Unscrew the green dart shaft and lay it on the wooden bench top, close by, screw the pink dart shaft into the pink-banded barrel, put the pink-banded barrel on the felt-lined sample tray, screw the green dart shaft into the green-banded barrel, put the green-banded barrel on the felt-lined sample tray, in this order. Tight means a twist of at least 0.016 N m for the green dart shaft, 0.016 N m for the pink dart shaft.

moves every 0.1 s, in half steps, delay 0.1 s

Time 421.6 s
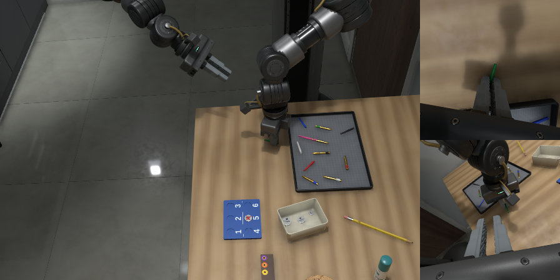C549 R489728503576557470454515413013e402686578 L520777481500600500540500592005e569682509

R508504497452464518500 L500478500
R510506498440454525500 L501468501500500503500
R511508497428446528500e504490490 L502462504503500508500
R513508495423442531503 L502458507507500513500
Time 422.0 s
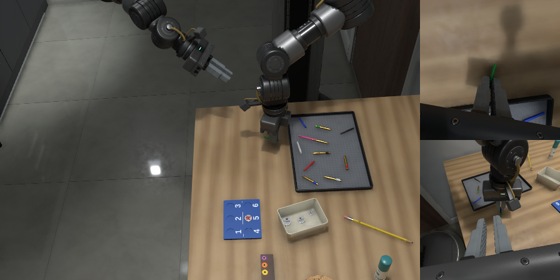C549 R490729502576557470476481405013e403686577 L520773481500600500540500592005e570678508

R513508495421442530500 L500458508509498517500
R513508495421442530500 L499462513509498522500
R510508496421442530500 L497464514510498524500
R510506496423442531500 L496466516510500524500
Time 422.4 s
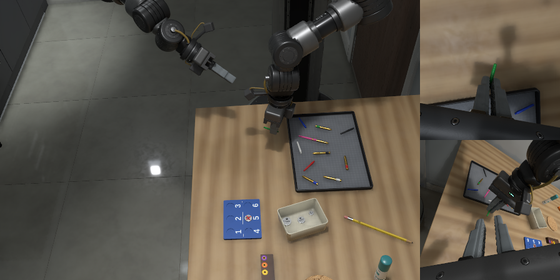C549 R493731502576557470524432431016e404685575 L520765483488599505539501592005e581673504

R511508497423442531500e505490489 L495468517510500524500
R513508495421442530500e505488489 L493468519510500524500
R511508497421442530500 L493470519510498524500
R510508496420440531503 L492468520512498525500
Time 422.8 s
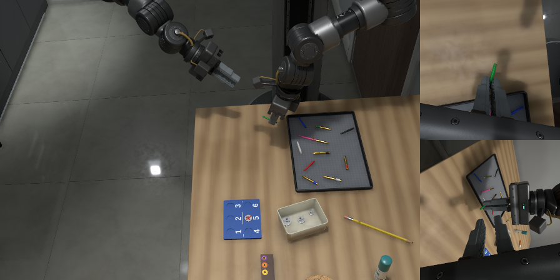C549 R495732501576557470558419494016e405683572 L519758486471595512539501592005e594672500

R511508497423442531500 L489470520510500524500
R513508495423442531500 L488472519510500524500
R511508497421440530500 L482472519510498524500
R510508496421442530500 L481472517510498521500
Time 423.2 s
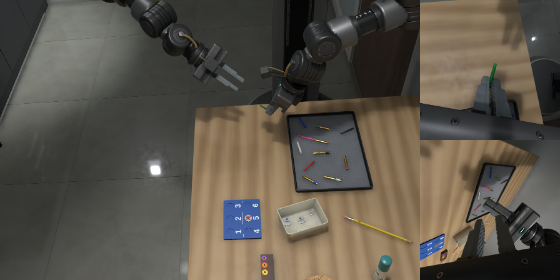C549 R498734500576558470562450561019e406682570 L517751490455587518538500592005e606675498

R510508496420442531500e505492489 L479476516506500514500
R511508497421442530500e507486487 L479480513503500508500
R511508497423442529500 L482486510502500504500
R510508496423442531500 L486490506
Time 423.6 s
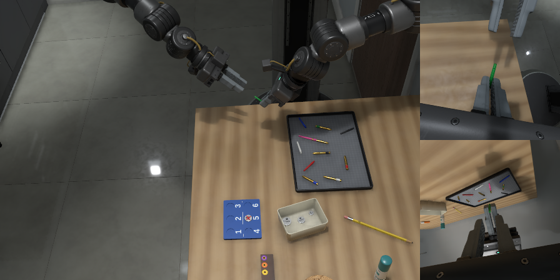C549 R500736499576557469532509594019e408681568 L512746494445581522537500593005e609677497

R510508496426444531500 L490492504
R510506496431448528500 L492492503
R508506497444458521500 L494496503
R507504498461470515500 L496496502
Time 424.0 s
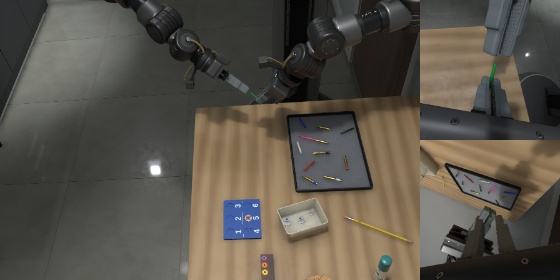C549 R502737498576558469487559579019e409680565 L510744495445580522537500593005e608677498

R503502500479484508500
hold
hold
hold
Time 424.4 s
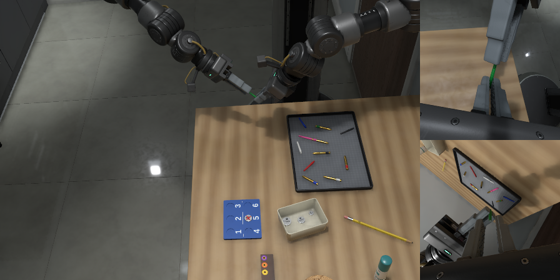C549 R503738498576557469472572564019e410680565 L509744495445580522537500593005e607676498

R507504498500500500494
R513508495
R517512494
R517512494
R514510494
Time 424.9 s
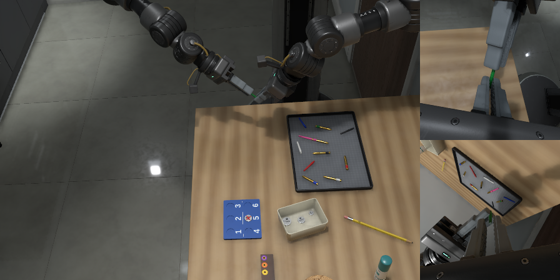C549 R505740497576557469472572564013e411681563 L509744495445580522537500593005e607676498

R508504497
R504502498
hold
R500500500
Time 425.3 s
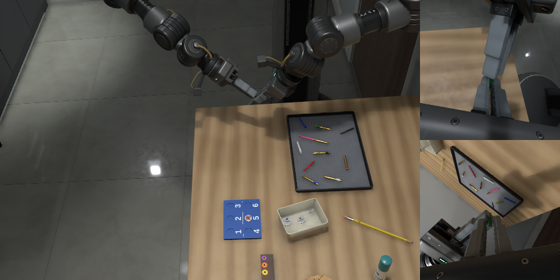C549 R507741496576557469472572564013e412682561 L509744495445580522537500593005e607676498

R500500500500500500487
hold
hold
R500498500
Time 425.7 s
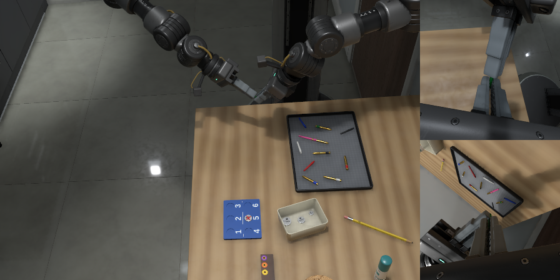C549 R507741496576557469472572564004e412682561 L509744495445580522537500593005e607676498

hold
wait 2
L501500501500500500513
hold
hold
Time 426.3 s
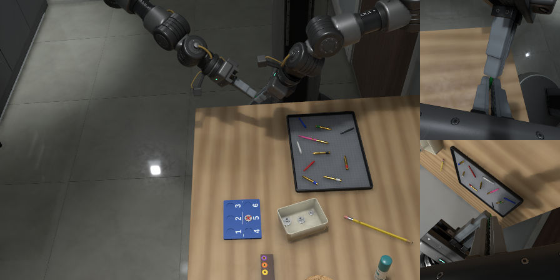C549 R507741496576557469472572564004e412682561 L510744495445580522537500593013e607676498

hold
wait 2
L508506497500500500504
L518514493
L537524488499500499500
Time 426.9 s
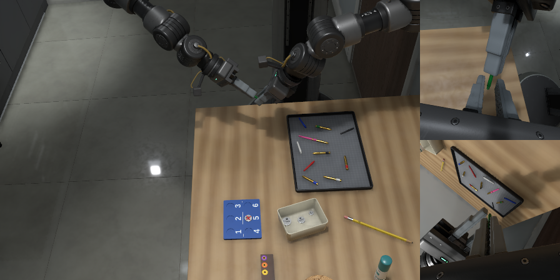C549 R507741496576557469472572564004e412682561 L511745494445580522537500593021e608677497

L552530486497500494500
L569532486494500483500
L576528490490502473500e513468501
L582524493487502471500e511460503
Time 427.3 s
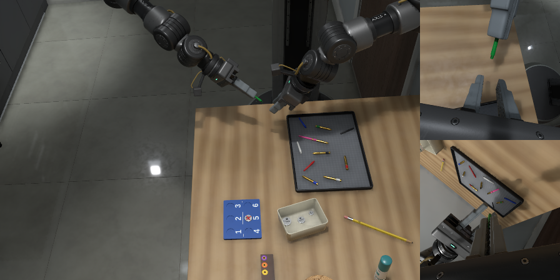C549 R507741496576557469472572564004e412682561 L523751492451585520537500593022e614677497

L586522497487502468500
L588524498487502468500
L588524498487502468500
L582528498487502468500
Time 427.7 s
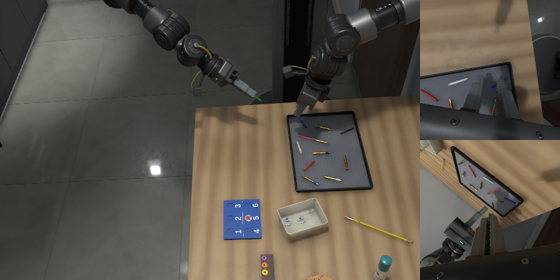C549 R507741496576557469472572564004e412682561 L541756491472595511539501592022e616670498

L572530500488502466500
L562534501488502469500
L547534500490502473500
L528532502493500482500
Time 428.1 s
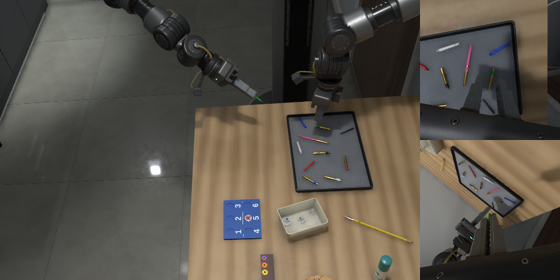C549 R507741496576557469472572564004e412682561 L555763490494600502540500592022e615667498

L513526501
L504516501
hold
hold
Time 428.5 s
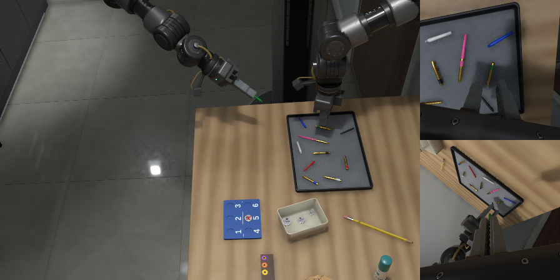C549 R507741496576557469472572564004e412682561 L558768491500600500540500592022e612670498

hold
L500508500500500500492
L500518500
L500528500
L500532500
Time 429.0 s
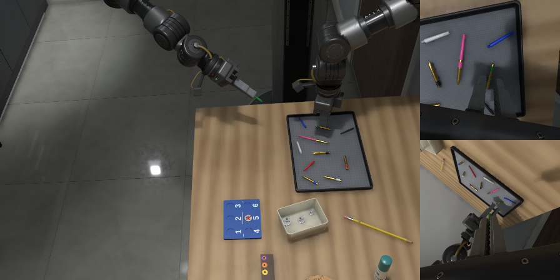C549 R507741496576557469472572564004e412682561 L558770491500600500540500592014e611671498

L500528500
L501520501
L500512500
L500510500
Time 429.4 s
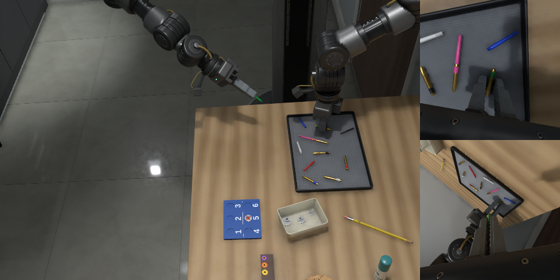C549 R507741496576557469472572564004e412682561 L558775491500600500540500592014e611675497

hold
hold
L501500501500500500486
hold
hold
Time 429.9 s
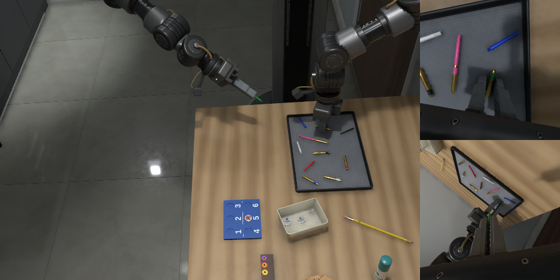C549 R507741496576557469472572564004e412682561 L558776491500600500540500592014e610676497

L500500500
hold
hold
L500488500
L497476500
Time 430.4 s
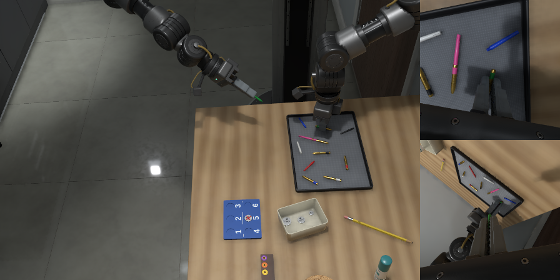C549 R507741496576557469472572564004e412682561 L558776491500600500540500592006e610676497

L490458499503500506500
L480448498506500511500
L465450497509498522500
L448458497511498529500
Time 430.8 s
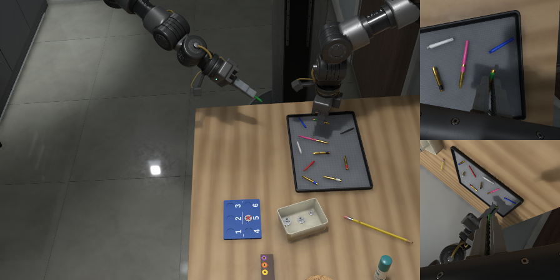C549 R507741496576557469472572564004e412682561 L555767490494600503540500592006e613671498

L433464494513498532500
L425468495515498534500
L421472496515498534500
L419472498512498534500
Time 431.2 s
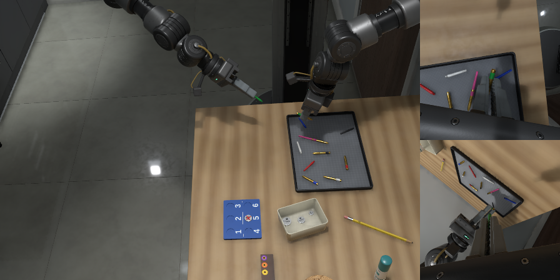C549 R507741496576557469472572564004e412682561 L540760489471595512538500592006e617672497

L422472500512498534500
L427474504512498531500
L438476507509500522500
L451476508506500514500
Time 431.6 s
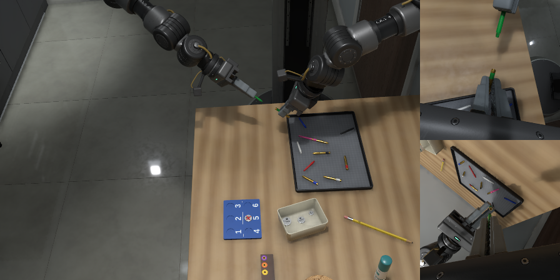C549 R507741496576557469472572564004e412682561 L524754490451585520537500593006e616678497

L466480509
L479486508500500503500
L489492506
L493494504
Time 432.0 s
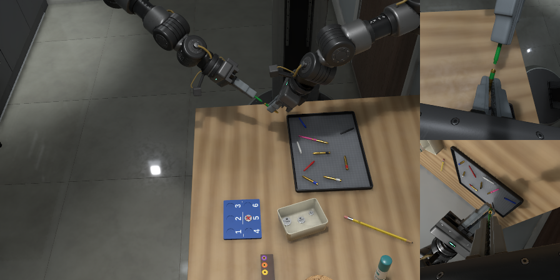C549 R507741496576557469472572564004e412682561 L518750491447582521538500593006e613679497

L496496502
hold
hold
hold
R501502501
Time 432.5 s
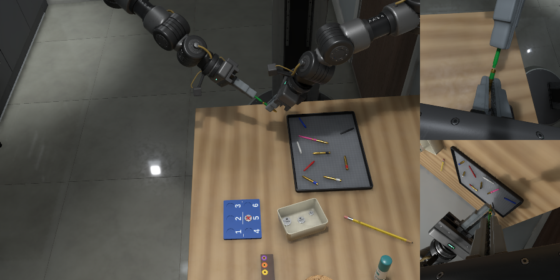C549 R507741496576557469472572564004e412682561 L517750492447582521538500593006e612678497

R503502500
R503502500
R504502498
R506502500
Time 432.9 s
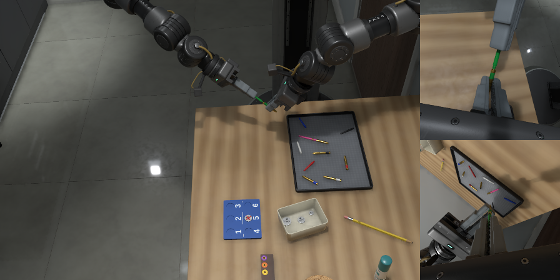C549 R507741496576557469472572564004e412682561 L517750492447582521538500593006e612678497

R504502498
R503502500
hold
hold
hold
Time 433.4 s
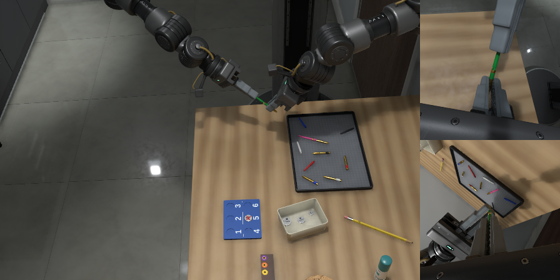C549 R508742496576557469472572564004e413683560 L517750492447582521538500593006e612678497

R500500500535526486500e500500500
R501500499572554472500
R501500499587564467500
R501500499587564467500
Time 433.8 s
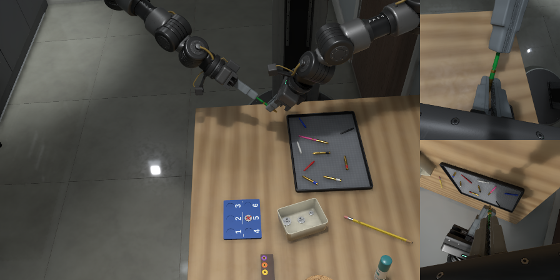C549 R508742495576557469499548588004e413683560 L517750492447582521538500593006e612679497

R501500499587566467500
R500500500586566466500e497514506
R500500500587566464500
R501500499586564466500
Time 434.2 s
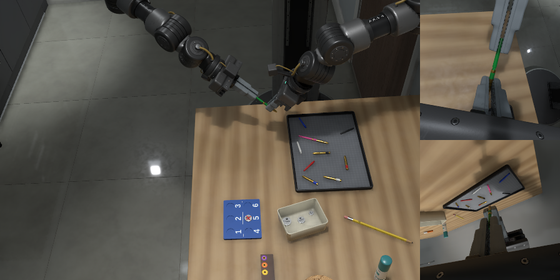C549 R508742495576557469547483586004e413687561 L517750492447582521538500593006e612678497

R501500499587566467500
R501500499587566467500
R500502500588566465500e499512504
R500502500588566465500
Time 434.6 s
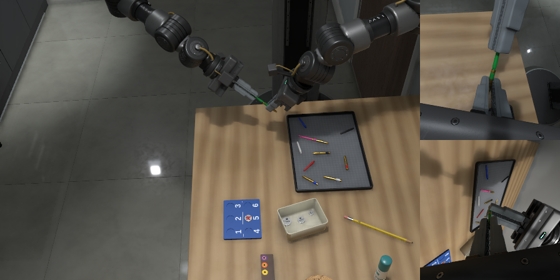C549 R508742495576558469565429528004e413690562 L517750492447582521537500593006e612678497

R500502500586564466500
R500500500586564466500
R500502500588566465500
R500502500588566465500e501512501
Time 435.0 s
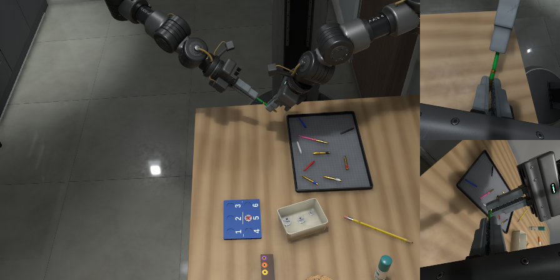C549 R507742495576557470539422451004e413694563 L517750492447582521537500593006e612678497

R500502500587564467500
R500500500587564467500
R501500501587566467500
R501500501587566467500
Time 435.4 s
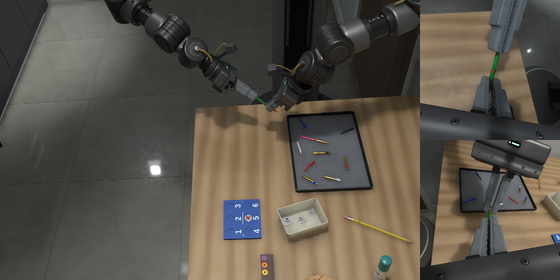C549 R507742495576557470488467407004e413697563 L517750492447582521537500593006e612678497

R501500501586566466500
R501500501586566466500e501510501
R501500501587566464500
R500500500588564465500
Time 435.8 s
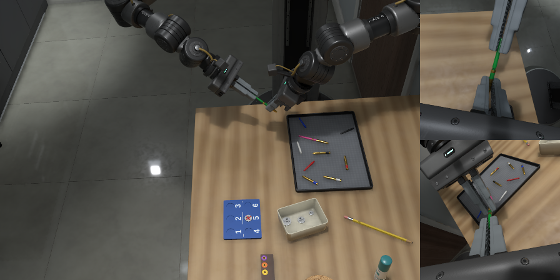C549 R508742496576557469444533424004e413701564 L517750492447582521538500593006e612678497

R501500501586564466500
R501500501586566466500
R501500501586564466500
R500500500581560467500e506508497
